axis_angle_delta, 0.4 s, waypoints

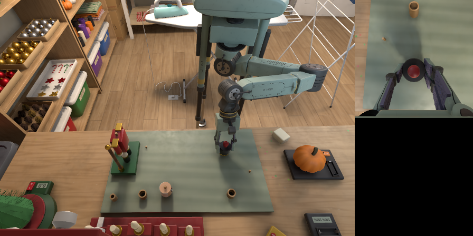R 647 38 926, 37 9 -93, 24 -97 0, 47. Camera 1089 -25 1651, -59 -18 -78, -23 97 -4

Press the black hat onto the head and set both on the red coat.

position: 6.1 -3.9 4.0; rotation: 0.04 -0.06 1.00 25.4; gripper: 3.6
